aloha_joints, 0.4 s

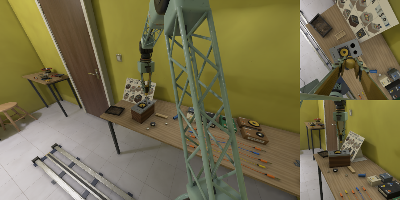R joints 9 31 87 0 62 -9, 827 -125 316, 0 0 -100, 0 -100 0, 30. Torso joints 31. Base. Head -24 32. Camera 62 174 722, 77 -34 -54, -40 -92 0
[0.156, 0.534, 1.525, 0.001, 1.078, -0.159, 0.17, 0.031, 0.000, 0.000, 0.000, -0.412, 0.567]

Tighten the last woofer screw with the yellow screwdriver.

[0.153, 0.534, 1.522, 0.003, 1.084, -0.801, 0.13, 0.031, 0.000, 0.000, 0.000, -0.412, 0.567]
